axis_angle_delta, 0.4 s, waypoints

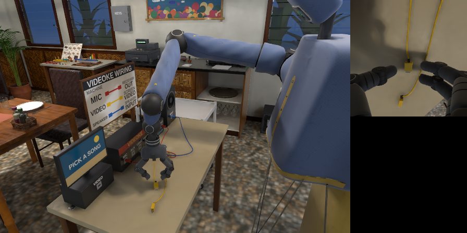R 657 105 50, 0 2 -100, -94 -34 0, 46, tips 0 -35 161, 15 33 161, -15 33 161. Base. Camera 351 916 747, 22 -88 -42, -97 -23 -3

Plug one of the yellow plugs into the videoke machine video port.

position: 0.0 0.0 -0.6; rotation: -0.86 0.32 -0.40 0.1; gripper: 3.5; thumb: 0.0 0.2 -0.1; index: 0.0 -0.6 -0.1; middle: 0.0 -0.6 -0.1
base: 0.0 0.0 0.0
